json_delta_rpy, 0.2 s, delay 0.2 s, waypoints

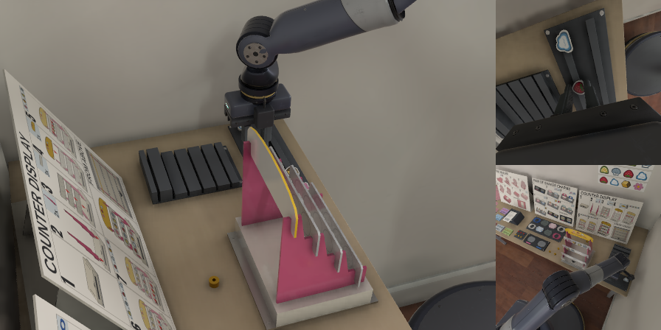R 619 -232 20, 0 -1 -100, -99 -13 0, 22. Base. Camera 827 705 788, -15 -75 -65, -98 18 3

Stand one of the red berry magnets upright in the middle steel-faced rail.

{"arm": {"position": {"x": -6.5, "y": 0.2, "z": 21.2}, "rotation": {"roll": 0.0, "pitch": -0.1, "yaw": -0.5}, "grip": 0.17}, "base": {"forward": -0.3, "left": -0.1, "turn_left": 0.0}}
